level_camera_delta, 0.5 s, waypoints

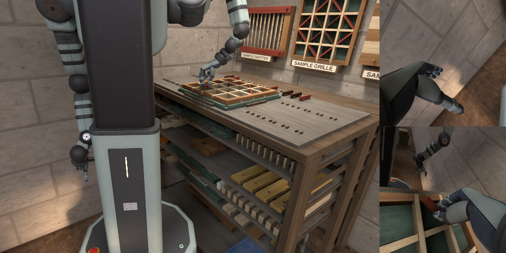R 81 255 1071, -7 99 -15, -98 -4 21, 3, tips 14 31 104, 19 46 106, 6 47 105, -8 36 47. L -479 660 935, -4 100 6, 51 7 -86, 81, tips 13 10 103, 18 -89 104, 3 -89 105, -11 -90 102. Base. Camera 1150, 1 40 92, 100 -3 0

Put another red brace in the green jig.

R497505500520505495498t503519493i498489496m499492496r500500500 L500500500 B500500500
